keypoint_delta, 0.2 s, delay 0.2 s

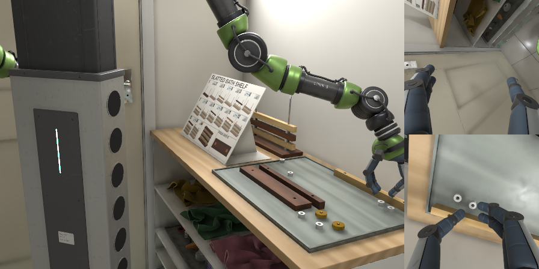R 494 418 945, 0 100 0, -75 0 66, 22, tips 0 -20 145, 12 19 147, -12 19 146. L -410 409 1339, 34 64 69, -29 77 -58, 126, tips 0 75 145, 12 -74 147, -12 -74 147. Base. Camera 475, 0 28 96, 100 -2 0

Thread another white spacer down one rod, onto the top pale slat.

R500531501493500505507500493t500504500i500495500m500495500 L500500500t500500500i500500500m500500500 B500500500
